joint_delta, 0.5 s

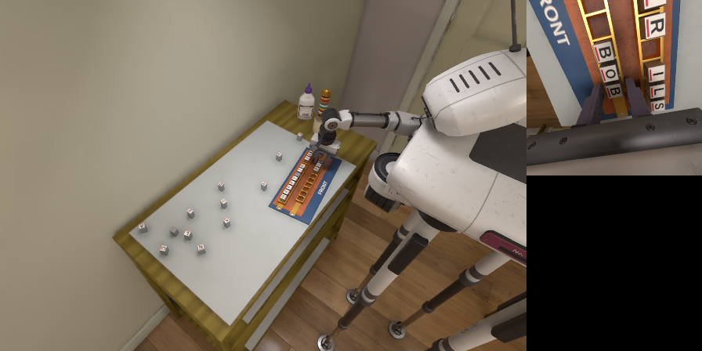R joints 95 91 -83 136 95 -94 -59, 536 -150 50, 0 0 -100, 98 18 0, 34. Torso joints 687. Base. Camera 191 680 967, 40 -51 -76, -78 -63 1

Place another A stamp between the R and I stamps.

R497532560488564480499500 T499 B500500500
